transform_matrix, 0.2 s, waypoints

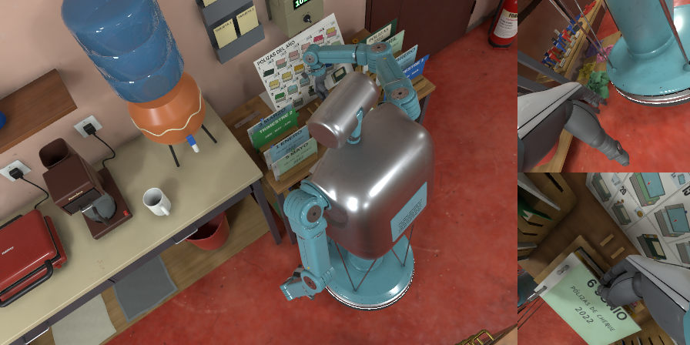R 445 -291 814, -88 12 -45, 45 -4 -89, 0, tips 19 54 118, 22 66 128, 4 65 128. L 104 322 407, -8 12 -99, -57 81 14, 96, tips 15 12 123, 21 -106 124, 4 -106 125. Base. Camera -331 557 2327, 44 -23 -87, -69 -70 -17
right matrix: 0.124 0.449 -0.885 0.445 0.992 -0.038 0.120 -0.291 0.020 -0.893 -0.450 0.814; gripper: 0.000; thumb: 0.019 0.054 0.118; index: 0.022 0.066 0.128; middle: 0.004 0.065 0.128
left matrix: -0.821 -0.565 -0.078 0.104 -0.571 0.813 0.118 0.322 -0.003 0.141 -0.990 0.407; gripper: 0.096; thumb: 0.015 0.012 0.123; index: 0.021 -0.106 0.124; middle: 0.004 -0.106 0.125
base: 0.000 0.000 0.000

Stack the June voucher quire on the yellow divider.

right matrix: 0.125 0.448 -0.885 0.445 0.992 -0.039 0.120 -0.292 0.019 -0.893 -0.449 0.815; thumb: 0.017 0.043 0.122; index: 0.022 0.065 0.128; middle: 0.004 0.065 0.129
